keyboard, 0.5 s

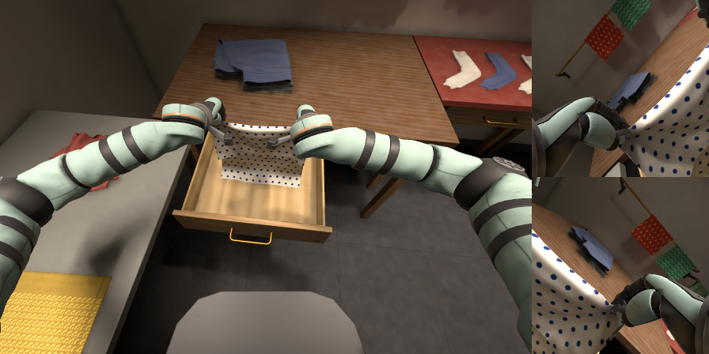R 94 439 428, 4 94 34, 12 -35 93, 0, tips 14 40 102, 18 48 105, 5 46 104. L -124 439 453, 4 94 34, -12 34 -93, 0, tips 15 -37 103, 19 -47 105, 7 -43 104. Base. Head 0 49. Camera 1320, 0 85 53, 100 0 0

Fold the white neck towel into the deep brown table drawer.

R> d4 f39 w33 k3 L> d4 f39 w34 k2
